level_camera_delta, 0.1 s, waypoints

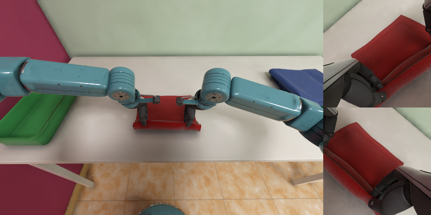R 105 431 281, -9 93 -35, 0 35 94, 2, tips 16 40 123, 21 57 125, 4 57 124. L -71 432 287, 9 93 -35, 1 -35 -94, 3, tips 16 -39 123, 21 -56 124, 4 -58 124. Base. Head 0 50. Camera 1291, 0 77 64, 100 0 0

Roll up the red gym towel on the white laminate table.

R500497514487500500498t501512496i499493498m500498499 L500497513487500500497t500488496i500507497m500502499 B500500500 E499500
